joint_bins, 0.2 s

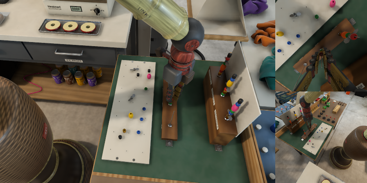R joints 0 32 26 75 0 47 56, 696 5 68, 0 0 -100, 82 57 0, 11. Torso joints 257. Camera 514 -365 665, 9 57 -82, 99 -16 -1

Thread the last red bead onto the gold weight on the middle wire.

128 129 128 128 128 128 128 42 128
